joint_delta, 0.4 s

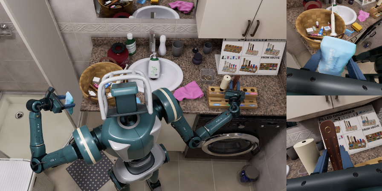R joints -29 13 95 92 -76 49 -68, 63 -749 1041, 75 -66 -1, -66 -75 -1, 29. L joints 27 49 -2 119 -78 92 -34, 397 200 1131, 14 -77 -62, -98 -18 0, 61. Torso joints 466. Base. Camera -460 182 2327, 48 -25 -84, -49 -87 -2

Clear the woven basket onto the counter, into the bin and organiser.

R517499505487495512480495 L502500500501501500502498 B500500500
